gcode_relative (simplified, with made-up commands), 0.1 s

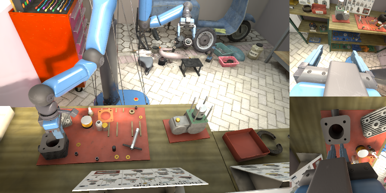R 141 -740 132, 4 -5 -100, -65 76 -6, 16. L 408 189 249, 33 -77 -54, -92 -39 0, 94. Base. Camera 587 -960 803, -24 65 -72, 90 43 8

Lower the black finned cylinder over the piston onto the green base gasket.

T1 G91 G1 X-8.6 Y-7.4 Z-0.3 A0.9 B0.6 C-1.4 S16.0
